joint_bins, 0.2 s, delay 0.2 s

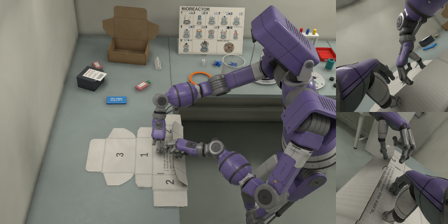R joints 69 15 -40 46 72 -73 -76, 566 -96 818, 1 -3 -100, 9 100 -3, 50, tips 15 14 124, 24 79 125, 6 79 125, -10 40 66. L joints 41 27 -57 106 -26 -45 63, 510 3 873, 52 -17 -83, -79 26 -55, 43, tips 16 -21 124, 24 -80 125, 6 -79 125, -10 -40 66. Torso joints 479. Base. Camera 624 1122 2137, -5 -74 -67, -100 3 4

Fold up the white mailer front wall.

128 128 128 129 128 128 128 135 128 128 128 128 128 128 128 128 128 128 128 128 136 151 118 147 163 124 116 108 127 132 128 128 128 128 128 128 128 128 128 128 128 128 128 128
